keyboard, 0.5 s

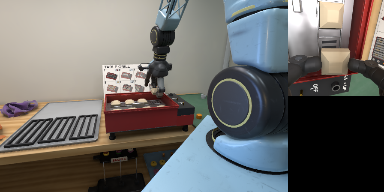R 64 215 771, -5 96 26, -21 -27 94, 41, tips 0 -34 158, 30 95 176, 0 29 160, -30 95 176. Base. Camera 372, 0 30 95, 100 0 0

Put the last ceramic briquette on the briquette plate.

> a1 f36 w1 i2 j1 thumb 0 -6 2 middle 0 10 4
